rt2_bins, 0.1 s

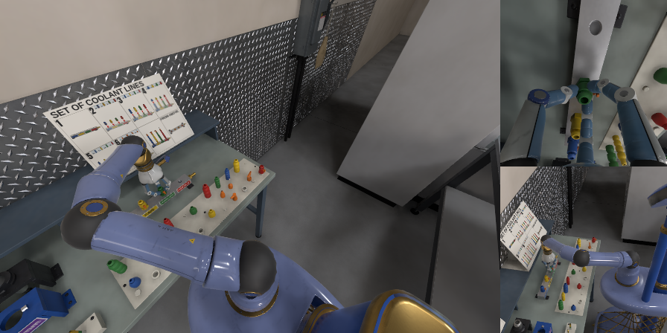R 595 -18 65, 0 1 -100, -94 34 0, 18, tips 0 -17 145, 19 4 146, -9 12 144. Base. Camera -10 91 730, 43 -52 -74, -77 -64 0

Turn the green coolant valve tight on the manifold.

0 128 128 128 129 128 117 249 128 128 128 128 128 128 128 128 128 128 128 128
